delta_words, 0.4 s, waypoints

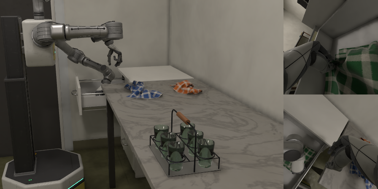R -208 386 2249, -23 97 -7, 93 24 29, 29, tips 15 28 134, 26 74 135, 7 74 136, -11 43 71. L -306 694 2295, 16 97 -20, 66 5 75, 0, tips 17 -41 134, 25 -56 135, 7 -55 135, -11 -46 61. Base. Camera 1319, 0 26 96, 100 0 0

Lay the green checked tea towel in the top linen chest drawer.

R near 1 close 1t500500500i500500501m500499500r500500500 L down 1 away 1 tipaway 0 open 29t498513501i500482500m500482501r500502509 B500501500
